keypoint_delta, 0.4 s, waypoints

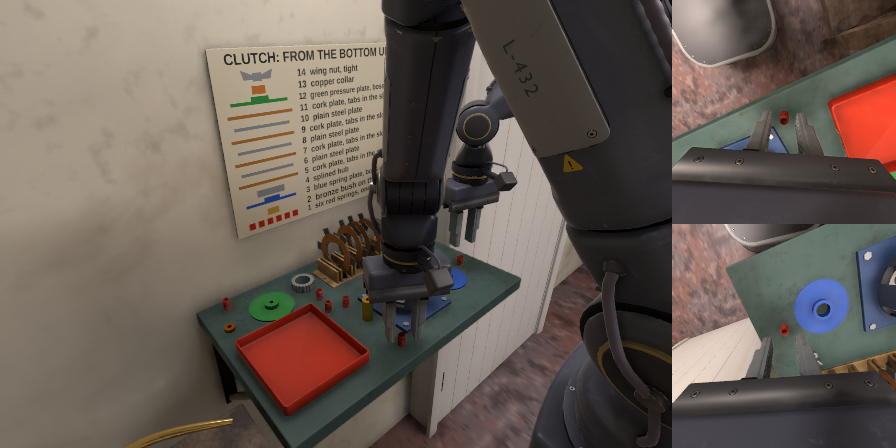R 237 347 641, 0 100 0, -92 0 -40, 28. L 84 379 419, 0 100 -1, -99 0 -14, 29. Base. Camera 408, -2 43 90, 100 4 0

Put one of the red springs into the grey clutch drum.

R500500500 L500502500529501504472501496 B500500500
